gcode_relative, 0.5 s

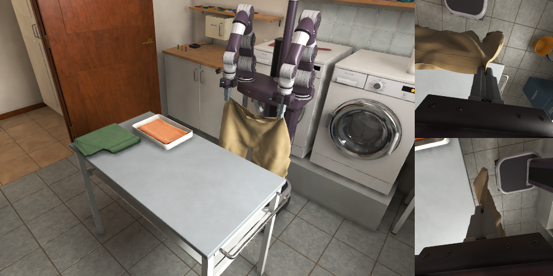R 369 -95 1082, 0 0 -100, -100 0 0, 3. L 361 226 1087, -1 0 -100, 0 100 0, 3. Base. Camera 1540 749 1727, -65 -54 -54, -65 76 2

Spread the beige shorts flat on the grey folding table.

T1 G91 G1 X-0.3 Y-0.3 Z-1.5 A0.0 B0.0 C0.0 S0.0
T2 G91 G1 X0.2 Y-0.3 Z-1.6 A0.0 B0.0 C0.0 S5.4
